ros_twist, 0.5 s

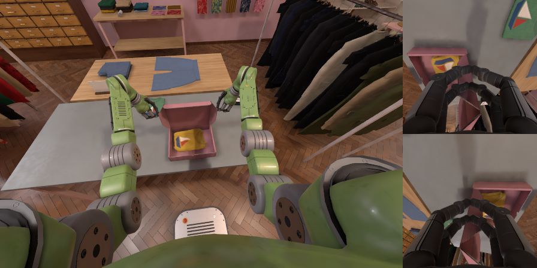R 669 -196 246, 20 31 -93, -98 6 -19, 0, tips 19 -5 146, 18 8 146, -18 6 146, -18 -7 146. L 668 197 245, 21 -30 -93, 98 7 20, 0, tips 18 8 142, 18 -3 143, -18 -7 142, -18 4 142. Base. Camera 107 -9 831, 55 -7 -83, -12 -99 0

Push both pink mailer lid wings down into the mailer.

right_twist: {linear: {x: -0.001, y: 0.019, z: -0.001}, angular: {x: 0.00, y: 0.00, z: 0.00}}
right_gripper: {position: 0.000}
right_thumb: {thumb_x: 0.000, thumb_y: 0.000, thumb_z: 0.000}
right_index: {index_x: 0.000, index_y: 0.000, index_z: 0.000}
right_middle: {middle_x: 0.000, middle_y: 0.000, middle_z: 0.000}
right_ring: {ring_x: 0.000, ring_y: 0.000, ring_z: 0.000}
left_twist: {linear: {x: -0.001, y: -0.018, z: 0.001}, angular: {x: 0.00, y: 0.00, z: 0.00}}
left_gripper: {position: 0.000}
left_thumb: {thumb_x: 0.000, thumb_y: -0.020, thumb_z: -0.010}
left_index: {index_x: 0.000, index_y: 0.025, index_z: -0.020}
left_middle: {middle_x: 0.000, middle_y: 0.026, middle_z: -0.018}
left_ring: {ring_x: 0.000, ring_y: -0.025, ring_z: -0.018}
cmd_vel: {linear: {x: 0.000, y: 0.000}, angular: {z: 0.000}}
